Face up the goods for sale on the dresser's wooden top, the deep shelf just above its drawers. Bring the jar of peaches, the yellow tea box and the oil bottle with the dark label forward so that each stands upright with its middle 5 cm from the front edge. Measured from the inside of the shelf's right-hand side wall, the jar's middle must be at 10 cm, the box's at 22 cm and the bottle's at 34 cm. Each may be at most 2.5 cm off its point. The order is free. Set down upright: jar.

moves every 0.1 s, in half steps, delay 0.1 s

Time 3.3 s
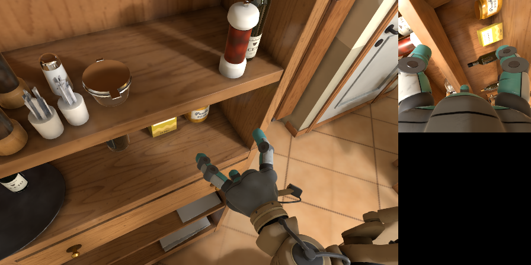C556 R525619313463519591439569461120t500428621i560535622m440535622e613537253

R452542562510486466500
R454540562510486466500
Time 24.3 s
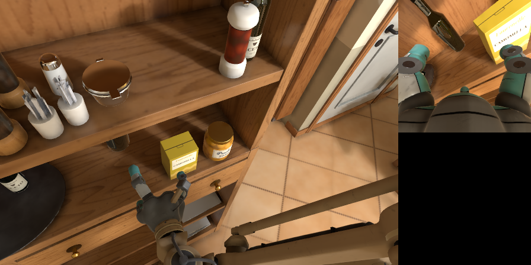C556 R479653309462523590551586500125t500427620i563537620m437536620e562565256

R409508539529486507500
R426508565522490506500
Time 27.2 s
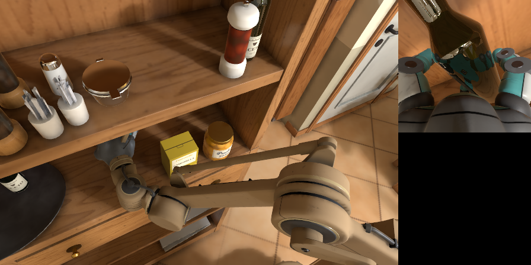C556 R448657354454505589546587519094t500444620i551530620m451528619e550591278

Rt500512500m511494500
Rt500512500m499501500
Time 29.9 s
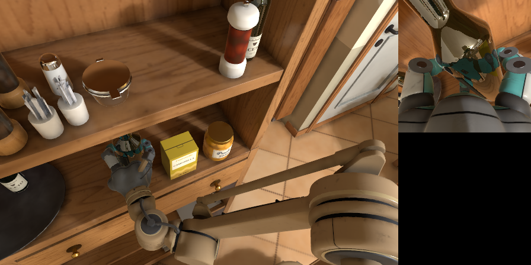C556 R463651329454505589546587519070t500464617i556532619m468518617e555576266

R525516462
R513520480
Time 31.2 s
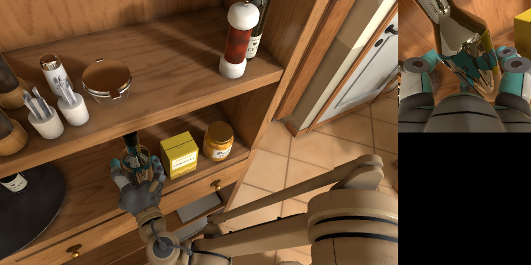C556 R469657321454505589547586519113t500433622i561535621m445531623e553577263

Ri508504499m487508497
Rt500497499i502501499
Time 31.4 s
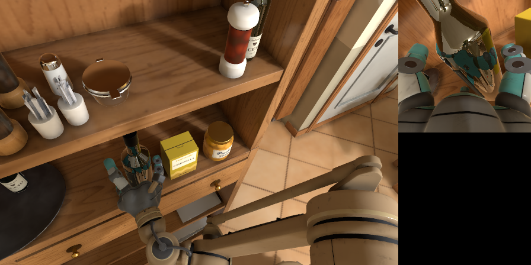C556 R469657321454505589547586519133t500422620i568539619m433539620e553577263

R503500497
R512498482i499499500m501500500
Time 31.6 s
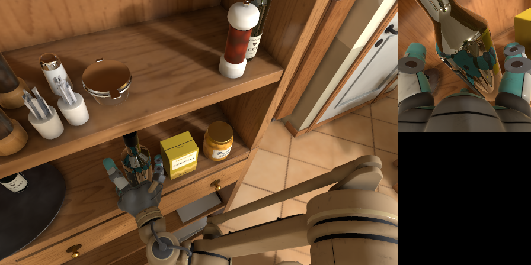C556 R469657320454505589547586519133t500422619i567539620m432539620e553577263

R521494463
R534488439
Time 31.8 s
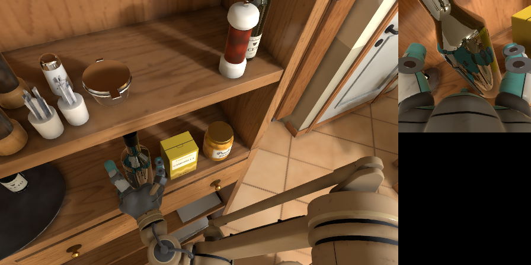C556 R471656317454505589547586519133t500422619i567539619m433539620e554576261

R542484425
R544478418
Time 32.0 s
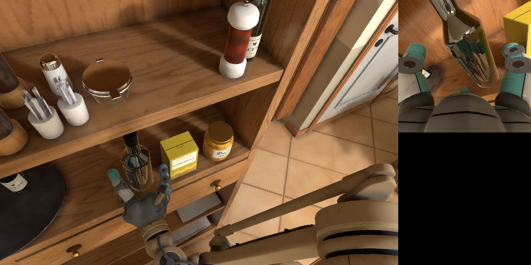C556 R474655311454505589547586519133t500422619i567539619m433539620e554575259

R544472418
R537472430
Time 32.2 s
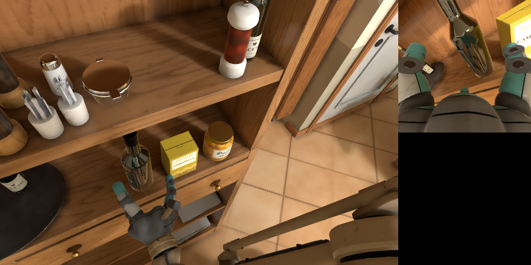C556 R480652300454505589547586519133t500422619i567539619m433539620e558570251

R528476449
R514486474
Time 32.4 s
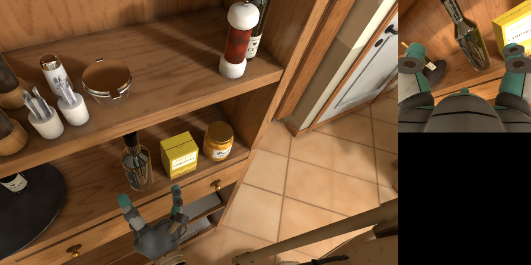C556 R483650294454505589547586519133t500422619i567539619m433539620e560567248

R504494491
hold
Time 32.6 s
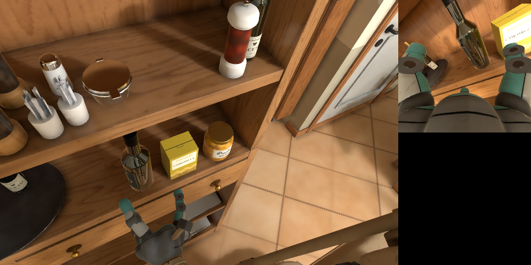C556 R484649293454506589547586519133t500422619i567539619m433539620e561566247

hold
hold
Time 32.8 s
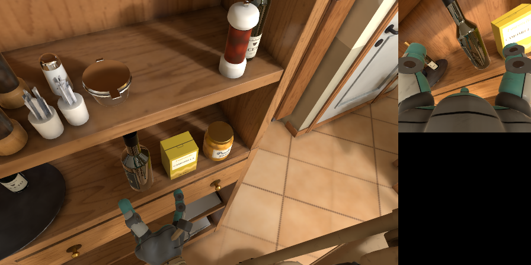C556 R484649293454506589547586519133t500422619i567539619m433539620e561566247

hold
hold
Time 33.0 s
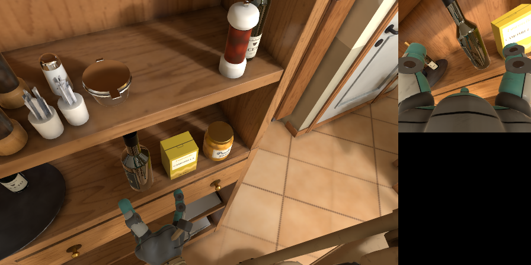C556 R484649293454505589547586519133t500422619i567539619m433539620e561566247

hold
hold
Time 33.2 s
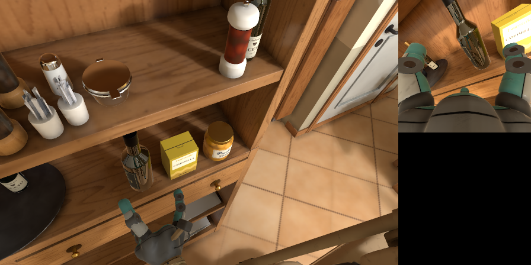C556 R484649293454505589547586519133t500422619i567539619m433539620e561566247

hold
hold
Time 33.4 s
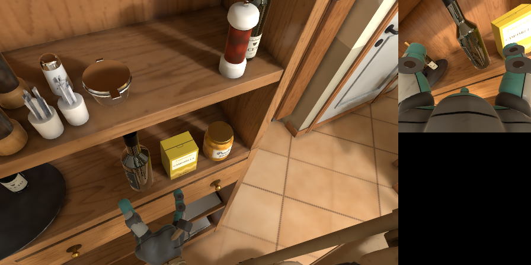C556 R484649293454505589547586519133t500422619i567539619m433539620e561566247

done
